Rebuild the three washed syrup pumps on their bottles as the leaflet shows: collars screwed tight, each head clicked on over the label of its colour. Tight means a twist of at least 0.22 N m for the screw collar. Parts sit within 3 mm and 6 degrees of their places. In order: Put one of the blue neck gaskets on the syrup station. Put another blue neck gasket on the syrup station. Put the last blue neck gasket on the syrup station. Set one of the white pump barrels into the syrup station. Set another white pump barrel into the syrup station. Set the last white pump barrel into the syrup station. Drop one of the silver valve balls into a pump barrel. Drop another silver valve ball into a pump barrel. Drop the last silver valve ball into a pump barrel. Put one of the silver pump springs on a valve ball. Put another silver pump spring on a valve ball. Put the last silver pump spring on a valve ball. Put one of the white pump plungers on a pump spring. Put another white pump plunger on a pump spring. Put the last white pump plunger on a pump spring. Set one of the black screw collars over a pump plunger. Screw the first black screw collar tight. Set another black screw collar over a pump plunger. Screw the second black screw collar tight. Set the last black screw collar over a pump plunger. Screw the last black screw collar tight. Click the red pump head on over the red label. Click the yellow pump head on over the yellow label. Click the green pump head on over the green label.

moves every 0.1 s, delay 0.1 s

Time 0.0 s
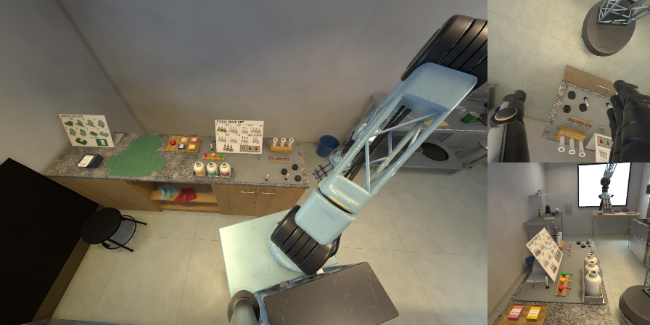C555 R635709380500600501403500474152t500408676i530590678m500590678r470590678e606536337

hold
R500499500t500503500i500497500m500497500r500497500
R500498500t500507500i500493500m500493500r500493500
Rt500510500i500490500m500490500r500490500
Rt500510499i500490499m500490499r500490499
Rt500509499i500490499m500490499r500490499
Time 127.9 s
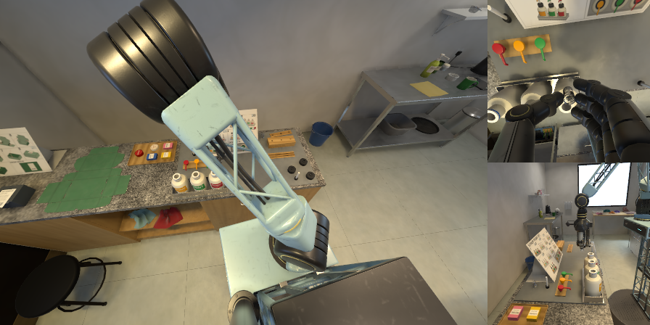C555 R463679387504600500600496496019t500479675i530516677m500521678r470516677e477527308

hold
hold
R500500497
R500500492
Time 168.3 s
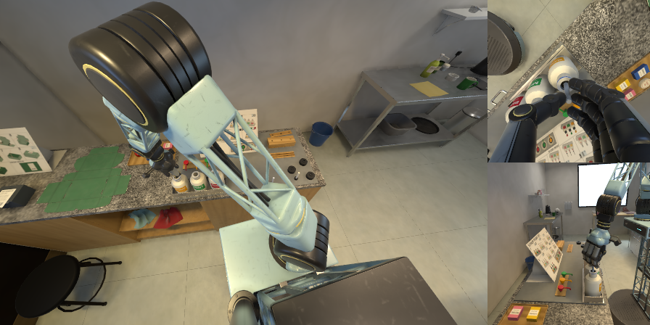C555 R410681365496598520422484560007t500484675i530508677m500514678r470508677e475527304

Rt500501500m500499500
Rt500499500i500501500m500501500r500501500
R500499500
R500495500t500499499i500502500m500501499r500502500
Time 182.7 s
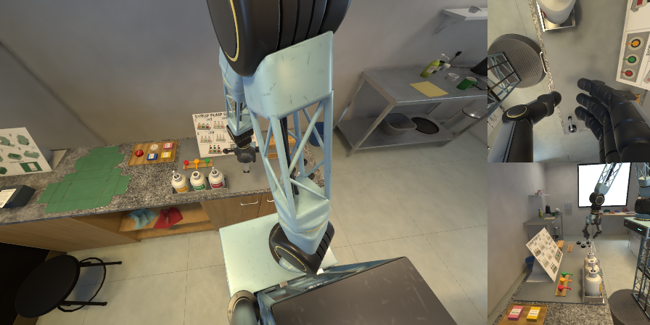C555 R512679375513598512505487599027t500474676i530524678m500524678r470524678e512511309

R553509504499500499500e508504517
R556510505e506506520
R559511505499501500500e507508524
R559512505e511509527
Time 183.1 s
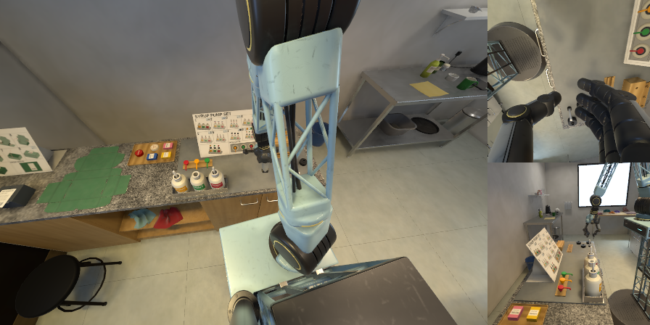C555 R536682378514598511504488599027t500474676i530524678m500524678r470524678e517512317

R557512505e515509530
R554513505499500499500e518510531
R552514505e520512531
R549514505e522513529
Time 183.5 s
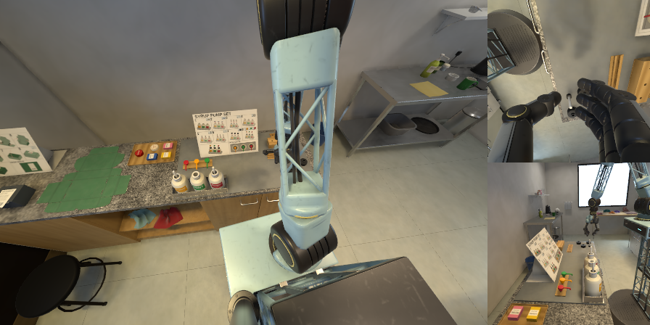C555 R560688380513599510506489599027t500474676i530524678m500524678r470524678e524516329

R546515505e525513528
R542517504499499500500e527514529
R537520504e528515528
R526521504
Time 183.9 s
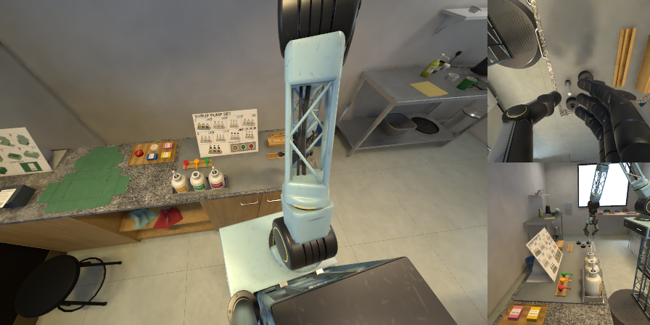C555 R579694382514599509505491599027t500474676i530524678m500524678r470524678e535521342

R514521502
R505516501
R501510500
R500504500
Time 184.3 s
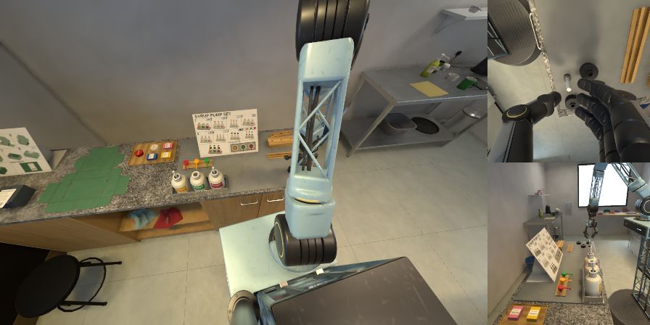C555 R587703383514599508505491599027t500474676i530524678m500524678r470524678e545527350

hold
hold
hold
hold
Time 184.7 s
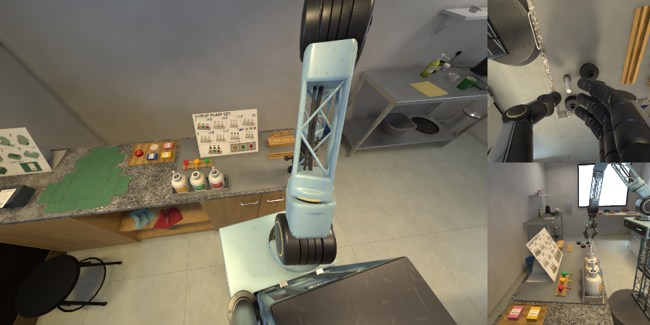C555 R587704383514599508505491599027t500474676i530524678m500524678r470524678e547527351

R502505501
R504512502
R504519502
R503522502
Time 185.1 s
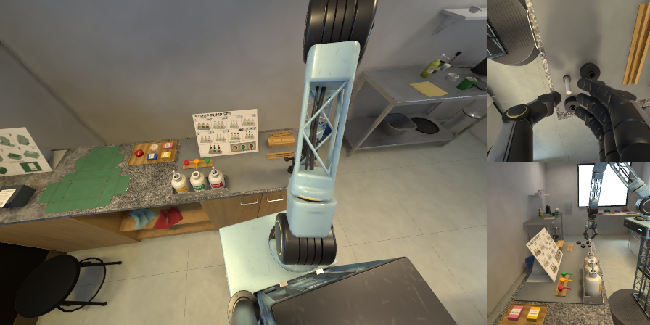C555 R588707383514599508505491599027t500474676i530524678m500524678r470524678e550529353

R501518501
R500512501
R500506500
R500502499500500500500
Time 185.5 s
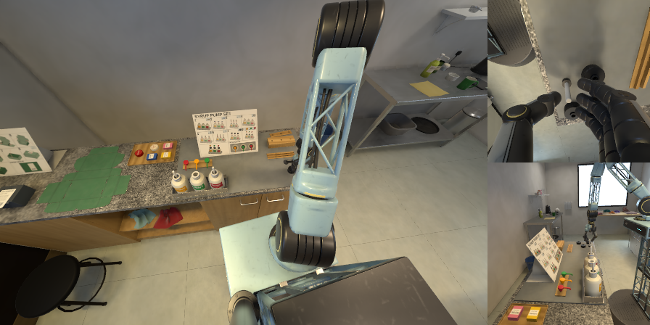C555 R589714384514599508505491599027t500474676i530524678m500524678r470524678e558534358

hold
R500499500
hold
Rt500501500i500498500m500497500r500498500
Rt500504500i500495500m500494500r500495500
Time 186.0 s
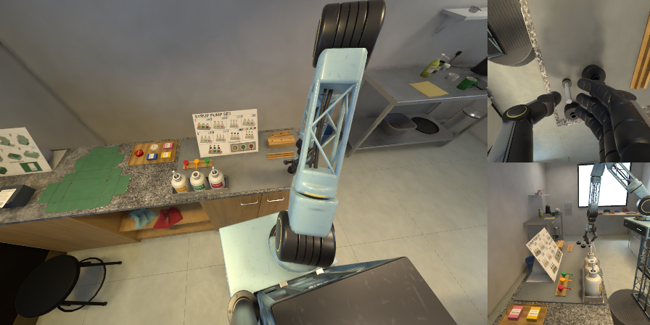C555 R589714384514599508505491599027t500474676i530524678m500524678r470524678e559534358

hold
Rt500504500i500495500m500494500r500495500
Rt500504501i500495500m500494500r500495500
Rt500504501i500495500m500494500r500495500
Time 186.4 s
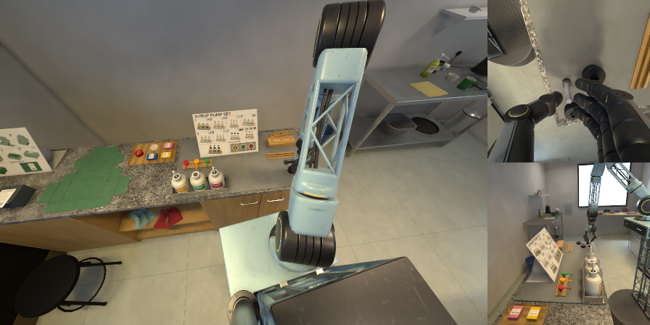C555 R589714384514599508505491599018t500478676i530519678m500519679r470519678e559534358

Rt500505500i500495500m500494500r500495500
Rt500506500i500495500m500494500r500495500
Rt500503500i500495500m500497500r500495500
Rt500501500i500495500m500499499r500494500
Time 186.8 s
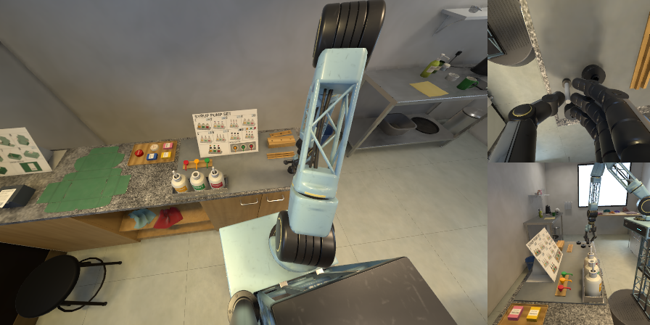C555 R589714384514599508505491599008t500482676i530514678m500513679r470514678e559534358

Rt500500499i500494500r500494500
Rt500505498i500499499m500495498r500499499
Rt500508497i500499499m500493498r500500499
hold
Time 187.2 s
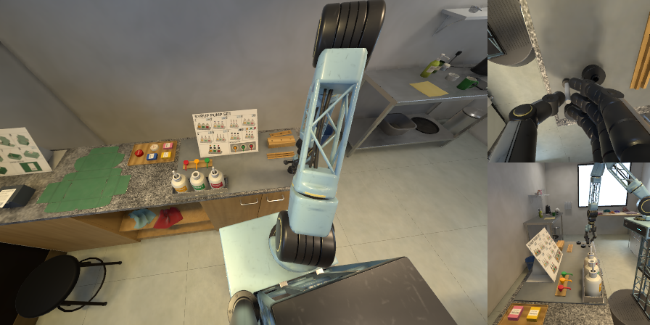C555 R589714384514599508505491599008t500482676i530508678m500513679r470508678e559534358

R500499500
R500495500m500492498
R498489499m500492497
R492480498
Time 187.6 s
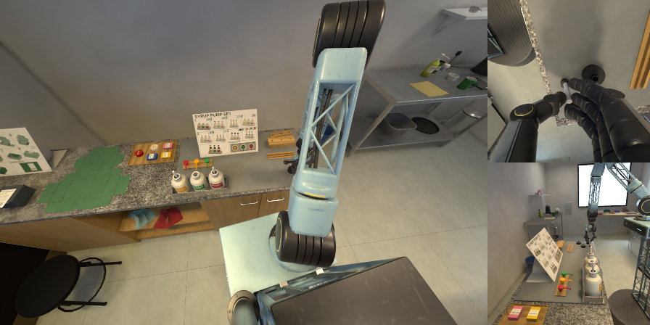C555 R589713384514599508505491599007t500484676i530508677m500514680r470509677e558533357

R486473497e465481481
R479471496e460480477
R474473495e459482475
R470475496500501499500e460483474
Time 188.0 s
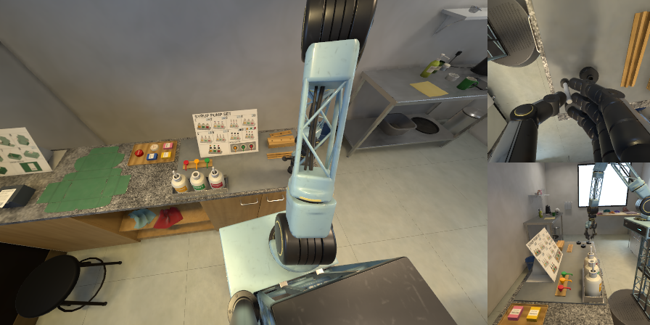C555 R583703383514599509505491599006t500484676i530508677m500514679r470509677e546526350

R467476496e462485473
R466477496e466486472
R465479496499500500500e469487470
R462480495e473488469
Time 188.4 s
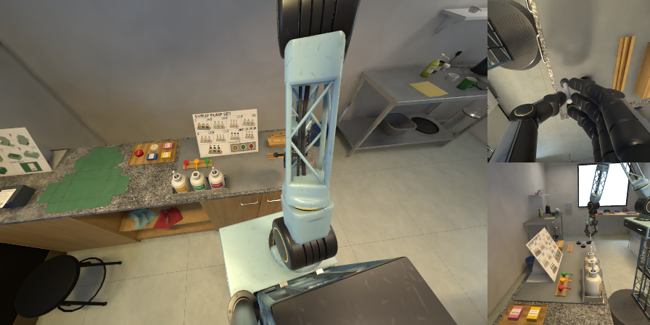C555 R570693381514599509506490599006t500484676i530508677m500514679r470509677e531519338

R460480495e477488468
R457479496e482487466
R455479496e488487465
R452479495e494488465
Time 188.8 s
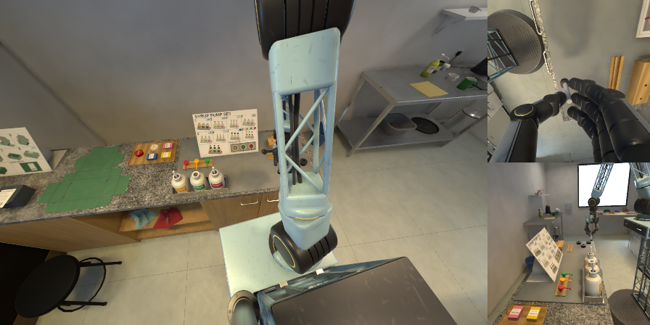C555 R553684379514599508506491599006t500484676i530508677m500514679r470509677e521514324

R448478495500501500500e500488467
R446479495e503490471
R446480495e501492475
R446481495
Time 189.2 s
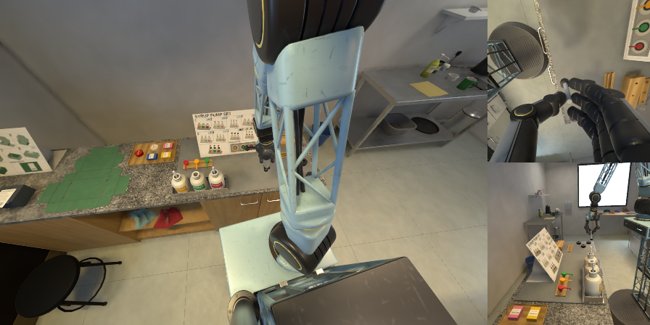C555 R531675377515599509506490599006t500484676i530508677m500514679r470509677e520509310

R445481495
R444482495
R444484495
R444486495
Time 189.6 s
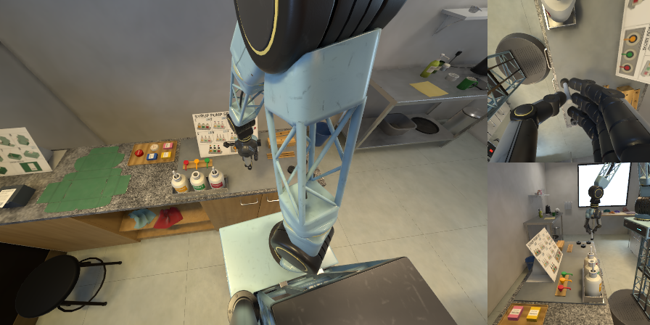C555 R508667374515599509506490599006t500484676i530508677m500514679r470509677e518507301

R443487495
R443488495
R443489495499501501500
R443491495
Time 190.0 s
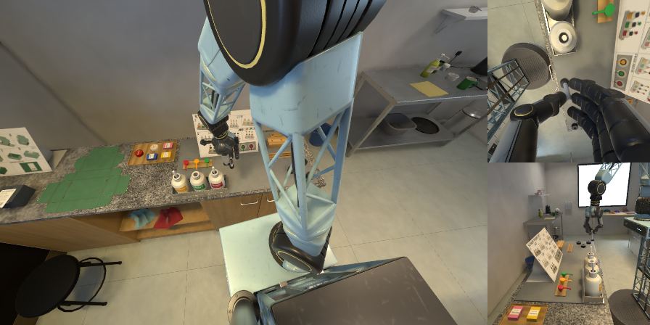C555 R484661372515599508506491599006t500484676i530508677m500514679r470509677e512508298

R442493496
R442497495500500500500
R443501496
R448508497e466515502
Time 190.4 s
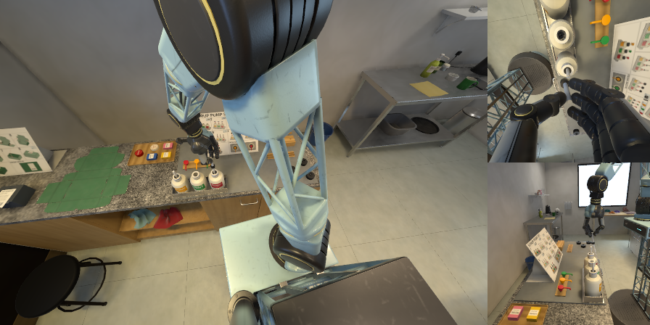C555 R460658370515599507507491599006t500484676i530508677m500514679r470509677e502511298

R456516498
R471523499
R487526501t500505498m500491496
R497522502
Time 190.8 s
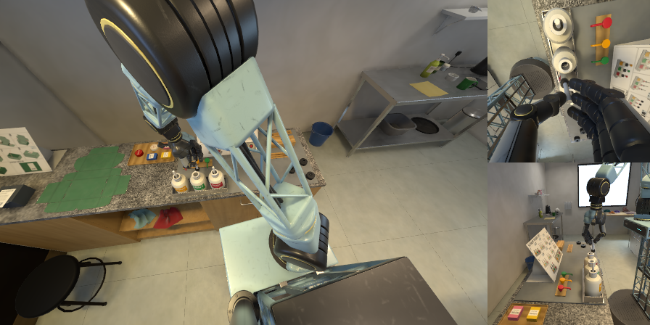C555 R441664368515599507507492599006t500484676i530508677m500514679r470509677e488518300

R501515500
R500508500
R500503499
R501500500
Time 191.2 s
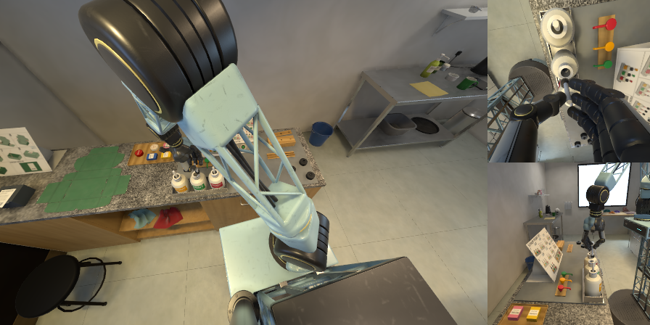C555 R440671369515599507507492599006t500484676i530508677m500513679r470509677e484521302

hold
hold
hold
R496501500502500500500
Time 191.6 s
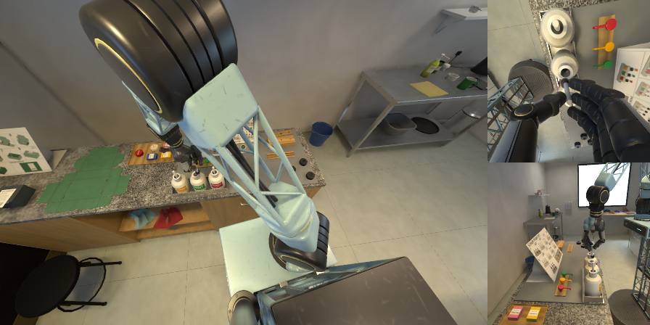C555 R440671369514599507507492599006t500484676i530508677m500513679r470509677e484521302

R492502500503500500500
R490505500503500500500
R491509500503500500500
R495512500
